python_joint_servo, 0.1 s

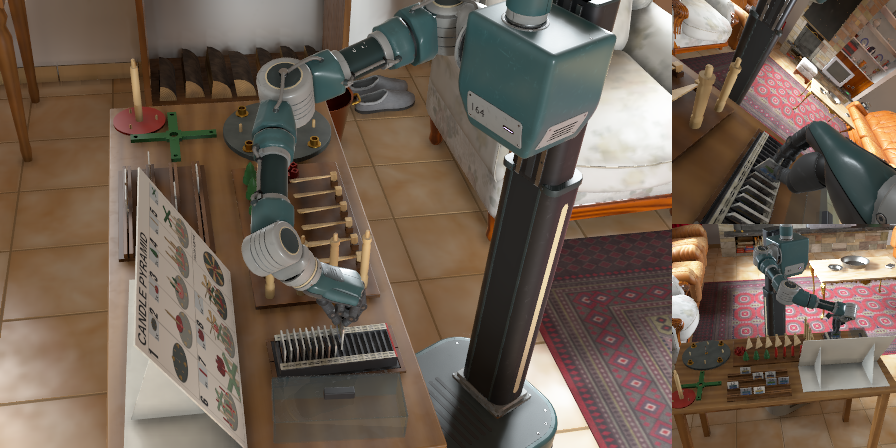R joints 78 11 -101 65 126 -85 -109, 462 66 98, -9 4 -100, -91 39 10, 0, tips 15 39 124, 24 54 126, 7 53 126, -10 42 56, -22 42 51. Torso joints 708. Base. Camera 1134 878 1155, -48 -61 -63, -81 59 5
arm.servo_j([1.365, 0.193, -1.755, 1.139, 2.202, -1.481, -1.900])
arm.gripper.move(0.000)
arm.move_thumb(0.015, 0.039, 0.124)
arm.move_index(0.024, 0.054, 0.126)
arm.move_middle(0.007, 0.053, 0.126)
arm.move_ring(-0.010, 0.042, 0.056)
arm.move_little(-0.022, 0.042, 0.051)
torso.move(0.708)
base.move(0.000, 0.000, 0.000)

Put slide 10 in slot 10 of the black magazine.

arm.servo_j([1.339, 0.180, -1.757, 1.107, 2.186, -1.479, -1.924])
arm.move_thumb(0.016, 0.048, 0.121)
arm.move_index(0.022, 0.049, 0.123)
arm.move_middle(0.006, 0.048, 0.124)
arm.move_ring(-0.010, 0.042, 0.057)
